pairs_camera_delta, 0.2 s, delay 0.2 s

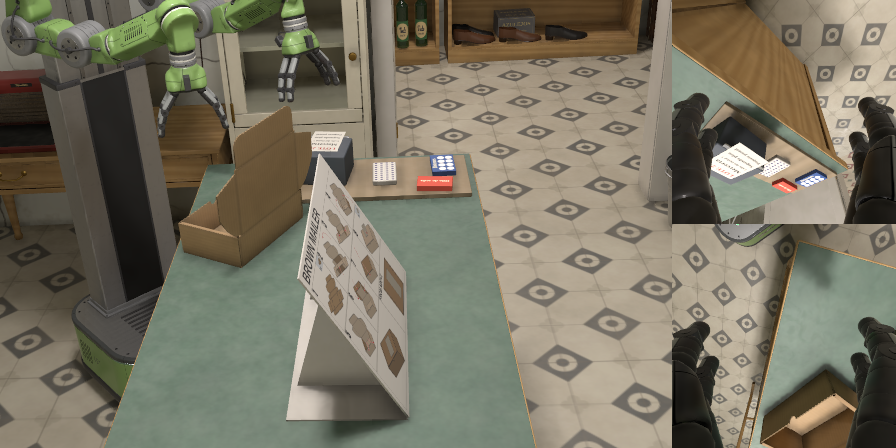R -335 -231 2099, 6 87 48, 97 -16 16, 126, tips 18 -74 147, 18 74 147, -18 74 147, -18 -74 146. L -68 -342 2264, 20 92 33, 76 -36 55, 126, tips 18 74 147, 18 -74 147, -18 -74 147, -18 74 147. Base. Camera 949, -6 -87 -49

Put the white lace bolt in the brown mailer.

R: position x=-3 y=+2 z=-2 rotation rx=+0.2 ry=+0.1 rz=-0.1 thumb thumb_x=+0 thumb_y=+1 thumb_z=+0 index index_x=+0 index_y=+0 index_z=+0 middle middle_x=+0 middle_y=+0 middle_z=-1 ring ring_x=+0 ring_y=+0 ring_z=+0 | L: position x=-3 y=+1 z=-3 rotation rx=+0.2 ry=+0.0 rz=-0.2 thumb thumb_x=+0 thumb_y=+0 thumb_z=+0 index index_x=+0 index_y=+0 index_z=+0 middle middle_x=+0 middle_y=+0 middle_z=+0 ring ring_x=+0 ring_y=+0 ring_z=+0 | base forward=+12 left=+18 turn_left=-0.6
